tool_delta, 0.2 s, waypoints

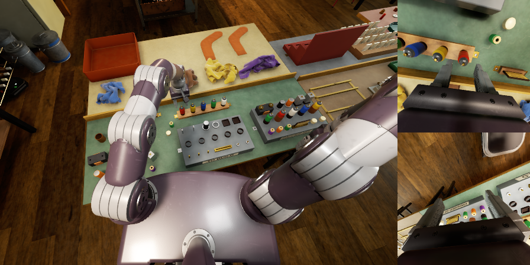R 453 619 257, 1 100 1, -100 1 0, 94. L -99 745 575, -1 100 0, -96 -1 -27, 50. Base. Head 0 62. Camera 857, 0 88 47, 100 0 0

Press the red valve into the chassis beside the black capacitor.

R499500500499501499500 L501499530501500500500 B500500500 E496500
